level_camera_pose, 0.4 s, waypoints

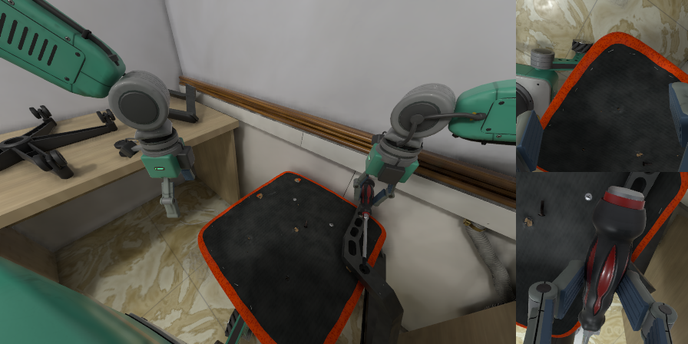R 271 323 284, 0 100 1, 90 0 -43, 30. L -179 305 277, 0 100 0, -1 0 100, 99. Base. Head 23 40. Camera 1133, 0 65 76, 100 0 0
R568581321500600501590500457030 L455576319500600500499500600099 B500500500 E500500

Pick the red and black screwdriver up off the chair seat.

R570572299500600500591500459000 L455576319500600500469500595099
